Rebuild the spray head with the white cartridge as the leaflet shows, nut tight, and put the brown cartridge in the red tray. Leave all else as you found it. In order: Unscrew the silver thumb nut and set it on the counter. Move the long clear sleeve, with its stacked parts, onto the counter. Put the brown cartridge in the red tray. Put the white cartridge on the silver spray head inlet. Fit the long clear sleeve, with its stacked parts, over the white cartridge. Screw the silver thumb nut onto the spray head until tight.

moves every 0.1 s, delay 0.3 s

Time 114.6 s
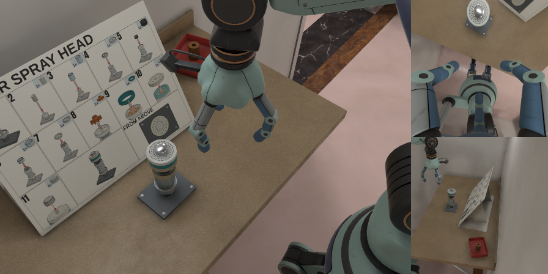C552 R509632358500600500572500569085t500450646i544525647m456525647e593552342

hold
hold
hold
hold
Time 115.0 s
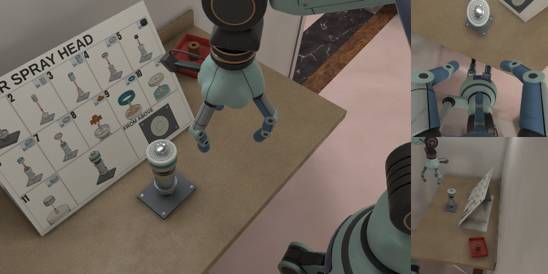C552 R509632358500600500572500569085t500450646i544525647m456525647e593552342

done
